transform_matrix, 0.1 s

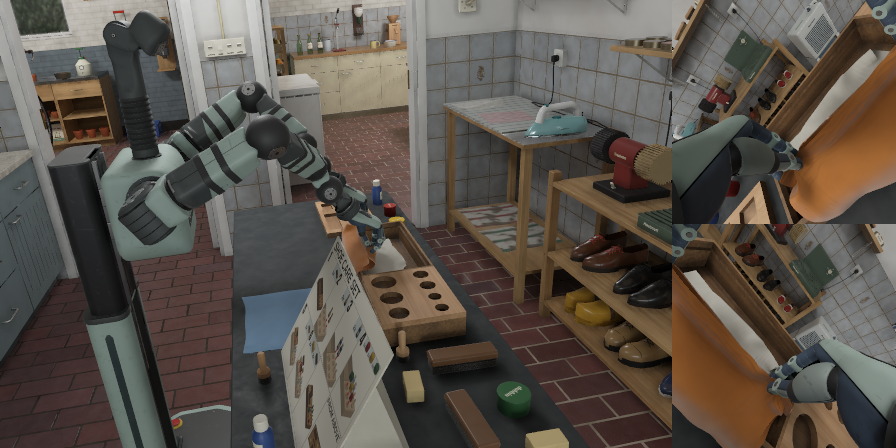R 572 -60 110, 0 0 -100, 100 -3 0, 0, tips 13 36 105, 18 47 107, 4 48 105, -10 40 103. L 579 117 112, 0 1 -100, -100 4 0, 0, tips 15 -35 106, 18 -47 107, 4 -44 107, -11 -38 102. Base. Camera 293 -1327 728, 14 91 -39, 98 -18 -8
right matrix: 0.029 1.000 -0.004 0.572 1.000 -0.029 0.000 -0.060 0.000 -0.004 -1.000 0.110; gripper: 0.000; thumb: 0.013 0.036 0.105; index: 0.018 0.047 0.107; middle: 0.004 0.048 0.105; ring: -0.010 0.040 0.103
left matrix: -0.039 -0.999 0.000 0.579 -0.999 0.039 0.005 0.117 -0.005 0.000 -1.000 0.112; gripper: 0.000; thumb: 0.015 -0.035 0.106; index: 0.018 -0.047 0.107; middle: 0.004 -0.044 0.107; ring: -0.011 -0.038 0.102
base: 0.000 0.000 0.000

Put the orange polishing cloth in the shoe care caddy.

right matrix: 0.030 1.000 -0.001 0.583 1.000 -0.030 0.000 -0.060 0.000 -0.001 -1.000 0.096; thumb: 0.017 0.070 0.085; index: 0.016 0.023 0.095; middle: 0.003 0.039 0.101; ring: -0.010 0.040 0.102
left matrix: -0.040 -0.999 0.003 0.590 -0.999 0.040 0.005 0.116 -0.005 -0.003 -1.000 0.099; thumb: 0.018 -0.073 0.085; index: 0.016 -0.022 0.095; middle: 0.004 -0.031 0.100; ring: -0.010 -0.039 0.102
